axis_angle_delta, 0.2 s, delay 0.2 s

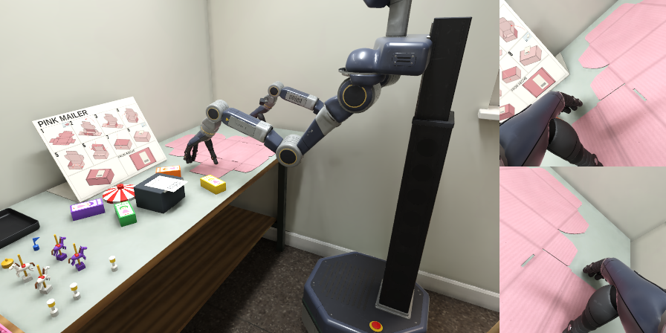R 656 -231 811, -9 0 -100, 100 0 -9, 96, tips 15 -12 123, 21 106 124, 4 106 125, -13 107 122, -28 104 102. L 654 231 820, -9 0 -100, -100 0 9, 96, tips 15 12 123, 21 -106 124, 4 -106 125, -13 -107 122, -28 -104 102. Base. Camera -108 1184 1324, 46 -79 -41, -87 -49 -2

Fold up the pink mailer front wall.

right position: -0.8 0.0 -1.6; rotation: -0.29 -0.96 -0.06 0.2; thumb: 0.0 0.0 0.0
left position: -0.7 0.0 -2.3; rotation: 0.26 -0.96 0.08 0.4
base: 0.0 0.0 0.0
